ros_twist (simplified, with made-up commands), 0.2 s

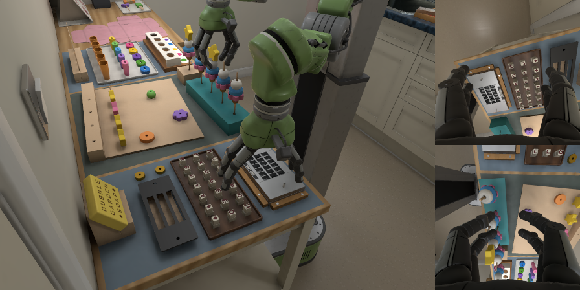R 305 31 215, 1 -1 -100, 99 14 1, 40, tips 18 -28 147, 18 28 146, -18 28 146, -18 -28 146. L 347 425 148, 0 0 -100, 98 -18 0, 126, tips 18 74 147, 18 -74 147, -18 -74 147, -18 74 147. Base. Camera 581 799 576, -27 -72 -64, -94 34 2

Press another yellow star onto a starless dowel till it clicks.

right_twist: {linear: {x: 0.196, y: -0.129, z: -0.077}, angular: {x: 0.02, y: -0.06, z: -0.09}}
right_gripper: {position: 0.040}
right_thumb: {thumb_x: 0.000, thumb_y: 0.000, thumb_z: 0.000}
right_index: {index_x: 0.000, index_y: 0.000, index_z: 0.000}
right_middle: {middle_x: 0.000, middle_y: 0.000, middle_z: 0.000}
right_ring: {ring_x: 0.000, ring_y: 0.000, ring_z: 0.000}
left_twist: {linear: {x: 0.002, y: 0.001, z: -0.001}, angular: {x: 0.00, y: 0.00, z: 0.00}}
left_gripper: {position: 0.126}
left_thumb: {thumb_x: 0.000, thumb_y: 0.000, thumb_z: 0.000}
left_index: {index_x: 0.000, index_y: 0.000, index_z: 0.000}
left_middle: {middle_x: 0.000, middle_y: 0.000, middle_z: 0.000}
left_ring: {ring_x: 0.000, ring_y: 0.000, ring_z: 0.000}
cmd_vel: {linear: {x: 0.000, y: 0.000}, angular: {z: 0.00}}
